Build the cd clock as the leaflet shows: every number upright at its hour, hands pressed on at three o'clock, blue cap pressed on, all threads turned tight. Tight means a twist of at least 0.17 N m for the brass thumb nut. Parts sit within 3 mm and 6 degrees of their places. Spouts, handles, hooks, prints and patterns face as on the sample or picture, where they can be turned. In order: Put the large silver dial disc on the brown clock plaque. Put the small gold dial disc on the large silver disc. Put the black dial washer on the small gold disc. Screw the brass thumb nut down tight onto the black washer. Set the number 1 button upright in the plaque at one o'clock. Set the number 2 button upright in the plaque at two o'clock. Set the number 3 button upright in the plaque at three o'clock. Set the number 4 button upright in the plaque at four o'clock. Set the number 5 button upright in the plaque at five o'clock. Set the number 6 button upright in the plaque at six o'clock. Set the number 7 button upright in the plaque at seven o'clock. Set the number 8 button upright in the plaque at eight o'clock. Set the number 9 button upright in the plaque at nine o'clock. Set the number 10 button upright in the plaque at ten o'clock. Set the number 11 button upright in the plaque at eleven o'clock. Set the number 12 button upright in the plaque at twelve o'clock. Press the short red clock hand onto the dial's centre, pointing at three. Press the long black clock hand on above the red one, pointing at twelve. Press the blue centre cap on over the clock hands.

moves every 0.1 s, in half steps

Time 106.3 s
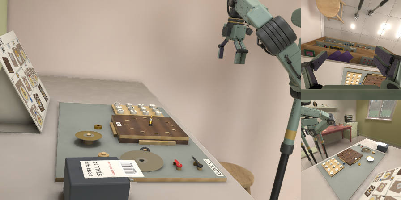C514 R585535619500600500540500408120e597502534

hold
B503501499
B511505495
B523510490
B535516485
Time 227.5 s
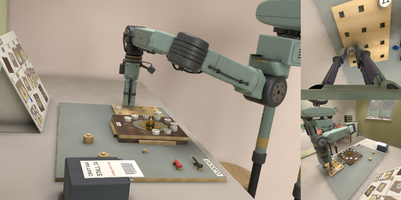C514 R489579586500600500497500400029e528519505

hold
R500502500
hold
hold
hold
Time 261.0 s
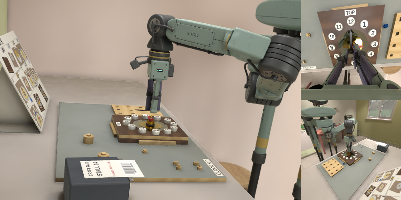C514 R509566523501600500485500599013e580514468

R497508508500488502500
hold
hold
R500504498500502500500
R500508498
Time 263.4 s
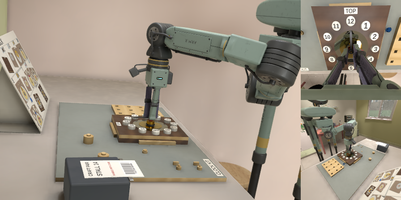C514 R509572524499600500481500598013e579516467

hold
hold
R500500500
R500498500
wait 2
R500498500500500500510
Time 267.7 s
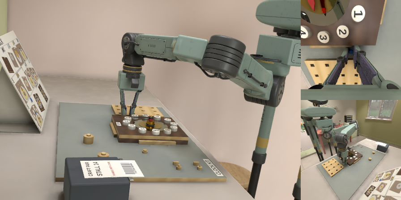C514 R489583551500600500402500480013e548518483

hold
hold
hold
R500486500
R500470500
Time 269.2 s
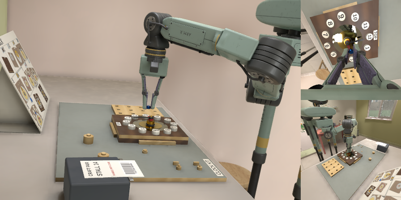C514 R507565527499600501400499502012e576516469

R517514480
R507508493
R500502500498500500500
hold
R500500500
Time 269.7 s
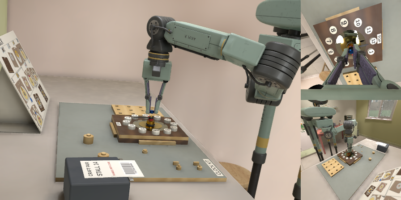C514 R509567524500600500400500506012e578518467

R500504498
R500508500
R500512500
R500512500
R500510500
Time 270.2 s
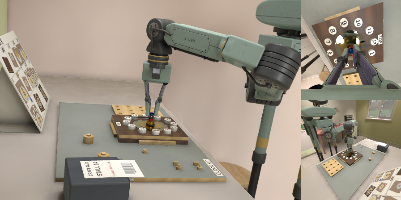C514 R509569524500600500400500506012e578518467

R500510500
hold
hold
R500514500
R500522500e497518496
R500528500
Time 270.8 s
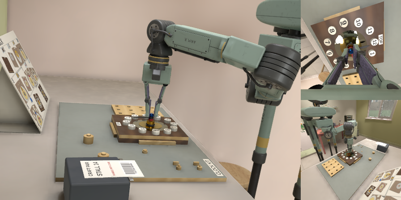C514 R509570524499600500400499506012e578519467

R500534500
hold
R500530500
R500518500
R500504500
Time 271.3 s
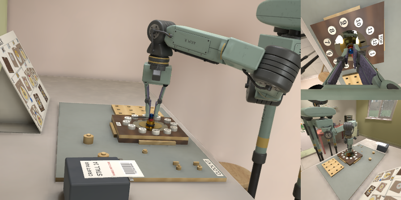C514 R509570524499600500400499506012e578520467

R500502500
hold
hold
R500500500
R500498500
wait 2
R500498500500500500510
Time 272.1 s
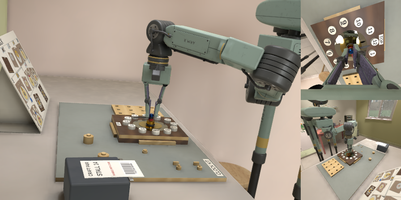C514 R509570524500600500400500506012e578520467

R500498500500500500509
hold
hold
hold
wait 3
R500488500
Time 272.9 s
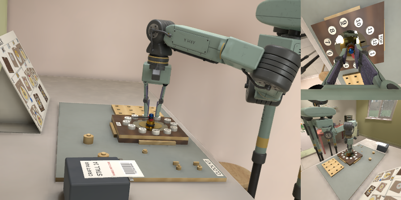C514 R509570524500600500400500506021e578520467

R500476500500500500540
R500470500500500500540
R500474500500500500540
R500472500500500500540
R500470500500500500540
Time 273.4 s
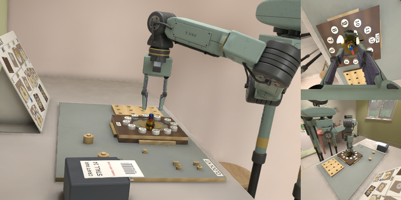C514 R509564524500600500400500506038e578516468

R500464500500500500540
R502462500500500500540
R502456500500500500540
R504456500500500500540
R506458501500500500540
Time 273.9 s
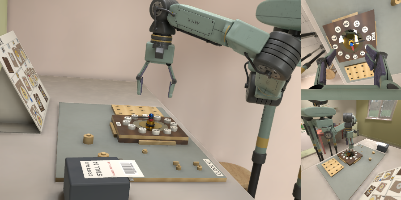C514 R510553524500600500400500506087e579512470

R510462501500500500533
R516472504
R520484504
R520494504e509504495
R518502502
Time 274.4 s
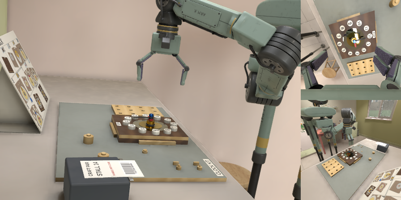C514 R514546525500600500400500506120e581509470

R510504501
R504502500
hold
hold
hold
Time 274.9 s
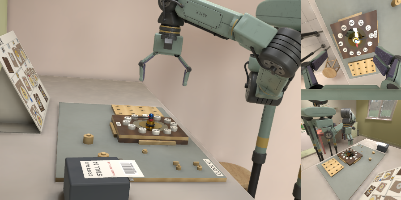C514 R515547525500600500400500506120e582510469

hold
hold
hold
hold
hold
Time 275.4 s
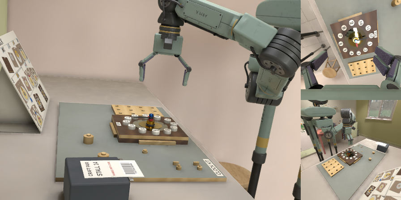C514 R515547525500600500400500506120e582510469

done
